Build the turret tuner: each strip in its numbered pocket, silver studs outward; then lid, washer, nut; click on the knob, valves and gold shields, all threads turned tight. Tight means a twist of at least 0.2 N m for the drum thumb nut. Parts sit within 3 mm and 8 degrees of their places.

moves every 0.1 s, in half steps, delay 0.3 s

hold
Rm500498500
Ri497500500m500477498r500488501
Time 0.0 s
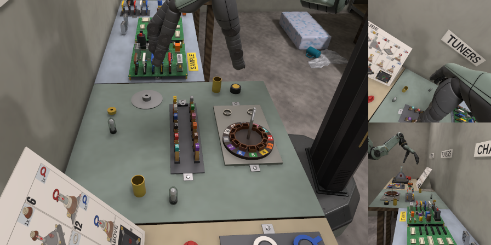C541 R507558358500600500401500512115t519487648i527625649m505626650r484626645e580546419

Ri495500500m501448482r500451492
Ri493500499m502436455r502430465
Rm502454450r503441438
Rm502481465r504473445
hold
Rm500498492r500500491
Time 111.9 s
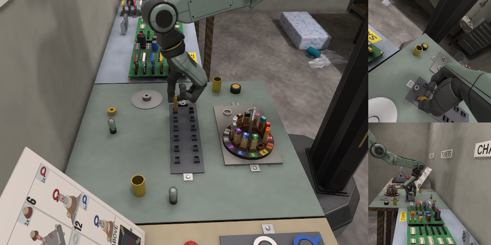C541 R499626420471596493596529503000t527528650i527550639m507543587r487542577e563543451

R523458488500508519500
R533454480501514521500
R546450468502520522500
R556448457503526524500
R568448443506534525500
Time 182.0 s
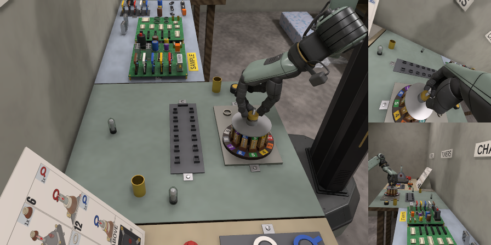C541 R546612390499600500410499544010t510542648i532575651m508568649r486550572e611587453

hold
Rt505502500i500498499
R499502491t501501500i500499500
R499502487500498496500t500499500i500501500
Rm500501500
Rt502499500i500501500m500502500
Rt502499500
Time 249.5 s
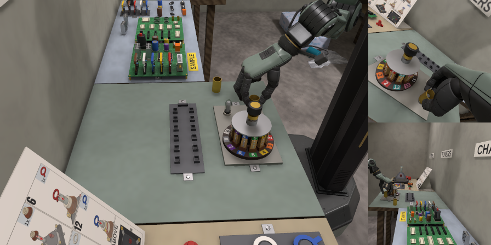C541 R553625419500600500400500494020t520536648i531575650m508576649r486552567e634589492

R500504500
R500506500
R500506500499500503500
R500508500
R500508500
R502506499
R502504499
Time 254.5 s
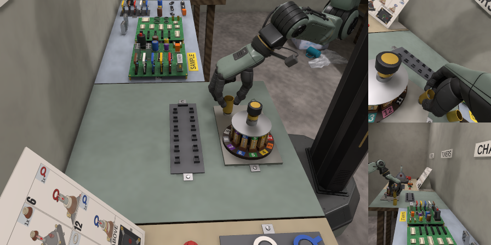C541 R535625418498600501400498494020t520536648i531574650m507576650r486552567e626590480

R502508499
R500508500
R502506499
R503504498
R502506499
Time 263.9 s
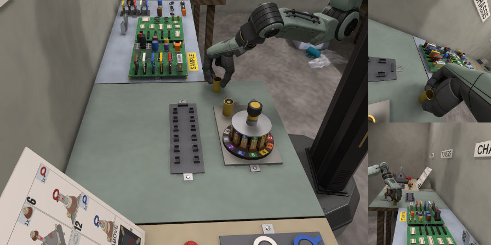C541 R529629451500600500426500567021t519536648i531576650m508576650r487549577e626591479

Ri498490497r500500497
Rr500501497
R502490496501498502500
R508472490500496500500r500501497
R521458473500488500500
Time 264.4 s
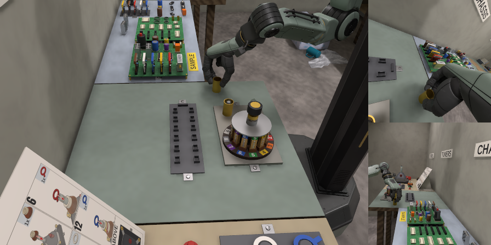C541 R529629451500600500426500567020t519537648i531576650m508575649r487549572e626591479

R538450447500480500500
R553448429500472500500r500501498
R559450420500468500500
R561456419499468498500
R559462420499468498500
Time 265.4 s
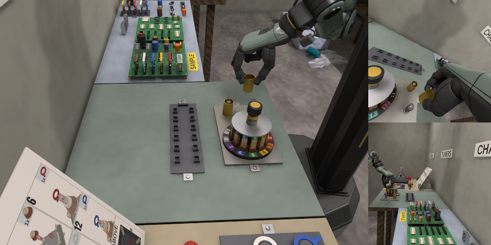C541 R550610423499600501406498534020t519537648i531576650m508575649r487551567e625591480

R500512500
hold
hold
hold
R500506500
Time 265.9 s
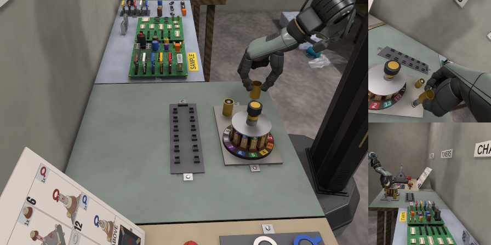C541 R553612419500600500404500529020t519537648i531576650m508575649r487551567e625590481

R503510501501500502500
R503516501
R502520499
R500528500
R500534500
R500532500
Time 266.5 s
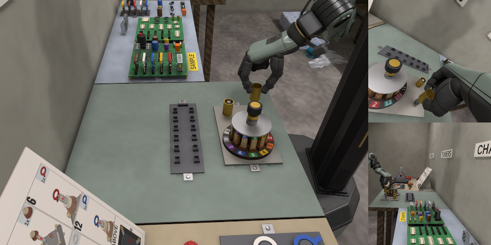C541 R554615419499600501404499529020t519537648i531576650m508575649r487551567e626590482

R500528500
R500520500
R500514500
hold
hold
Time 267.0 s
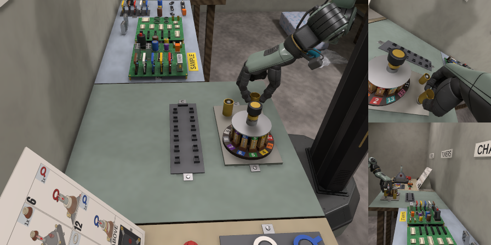C541 R554623419499600501404499529020t519537648i531576650m508575649r487551567e627590484

hold
R500502500499500503500
hold
R499504503
R501508502
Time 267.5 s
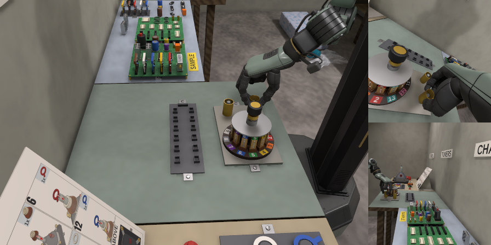C541 R553625419499600500404499529020t519537648i531576650m508575649r487551567e627590485

R500510500
R502508499
R502506499
R501504497
R501504497
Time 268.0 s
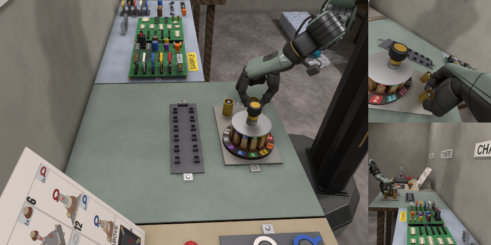C541 R554627419498600500404498529020t519537648i531576650m508575649r487551567e628590486

R502506499
R500506500
hold
R500506500
hold
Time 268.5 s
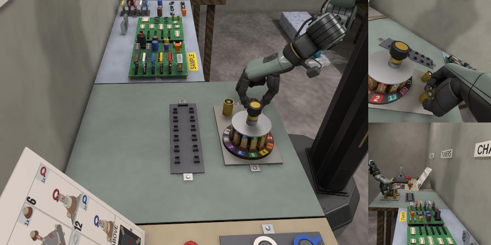C541 R554627419498600500404498529019t519537648i531576650m508575649r487551567e628590486

hold
R500504500t502509498i499495499m500496499
R500502500t499500500i500499500m500499500
Rt500499500i500501500m500501500
R500500500
Rt500500499i500501500m500501500
R502496499t500499500i500501500m500501500
R500488500t500498500i500502500m500502500
R500480500499500498500
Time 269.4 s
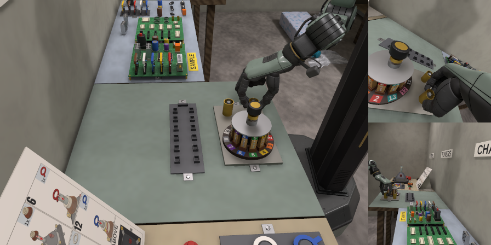C541 R553627419498600500404498529023t518535648i531577650m508577650r487551567e628590486

R500474500500500496500m500502500r500499502
R498474501500500496500t501500500r500499506
R498482501500500496500t501499501r500499508
R500492500r500499507
R500496500r500499506
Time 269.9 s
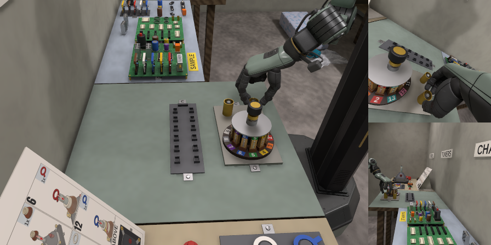C541 R554623419499600500404500529027t518533648i531579650m508579650r487551567e627590485

Rr500499504
R500500500
Rr500500502
Rt500503500i500498500m500498500
Rt500506500i500495500m500495500
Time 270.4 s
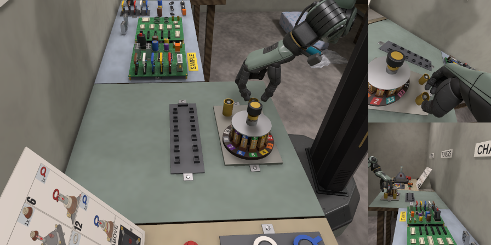C541 R554621419501600500404501529029t519532649i531580650m508580650r487548579e627590484

Rt500506500
Rt500506500i500495500m500495500
Rt501505498i499497499m500498499r500500499
Rt502518494i498491497m500491496r500500497
Rt500500499i499500500m501500500r500499500
Rt501508498i500496499m500496499r500500499
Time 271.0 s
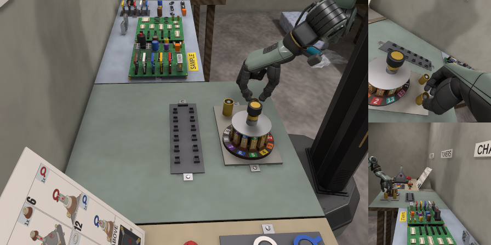C541 R554621419501600500404501529016t519539649i531574650m508574650r487549580e627590483

Rt502515494i499492497m499493497r500500497
R500502500t503525490i498488496m499488495
Rt498488504i501505502m500504502r500500502
R500506500
R500512500
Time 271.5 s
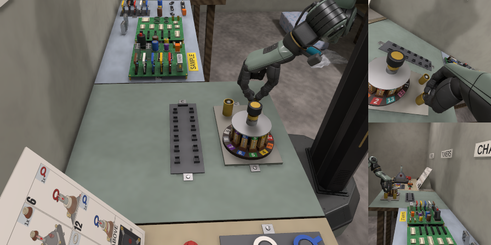C541 R554621419501600500404501529000t521555644i530566647m507565646r487549577e627590484

R502516499
R504522500
R504526500i501502501m501501501
R507530500m501501502
R507532500i501503502m501502502
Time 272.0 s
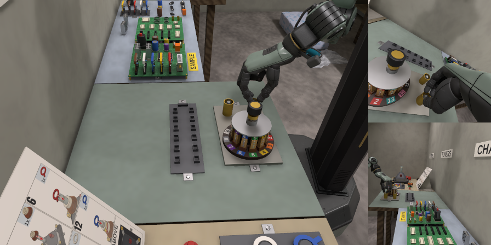C541 R553622419500600499404500529011t519541649i530570649m508571649r487548579e627590484

R506534499i501504502
Ri501505503m500503503
Rm500504503
Ri501506503
Ri501507503m500505503
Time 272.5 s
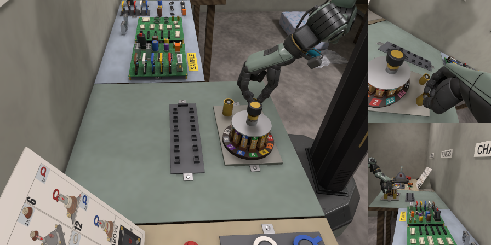C541 R553622419498600499404499530010t519540649i530569649m508570648r487549579e627590485

R506532499t500499500i501509503m501507503
R506518499t500495500i502513502m501511502
R505496501t500492500i502518502m501516502
R504464511t500490500i501522501m500519501
R506432525t500489500i500515499m500514499
R510426536t500490500i499505498m499506498
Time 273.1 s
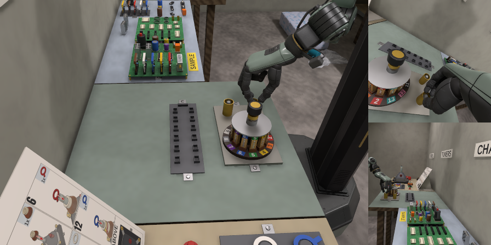C541 R554622419499600499404499529015t519539649i530572650m508573650r487549579e627590485

R511438538i499498499m500500499
R509456530m500498500
R504474519m500498500
R501488509
hold
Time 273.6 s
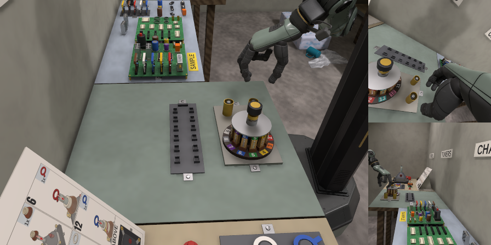C541 R556607426501600499404501529048t519524649i531592650m508592650r487548579e628590485

hold
hold
hold
hold
hold
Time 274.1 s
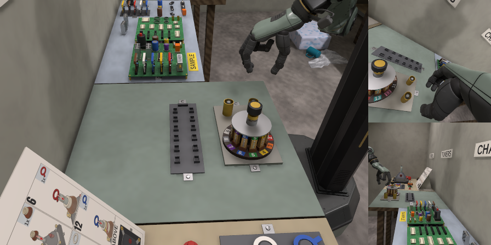C541 R557603428501600500404501529048t519523649i530590650m508590650r487549579e628590485

hold
hold
hold
hold
hold
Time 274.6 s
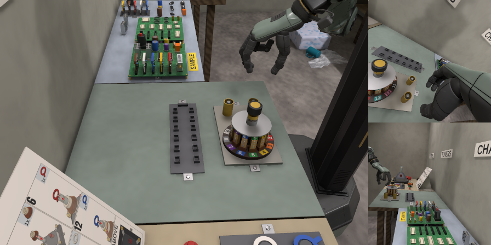C541 R557603428501600500404501529048t519523649i530590650m508590650r487549579e628590485

done
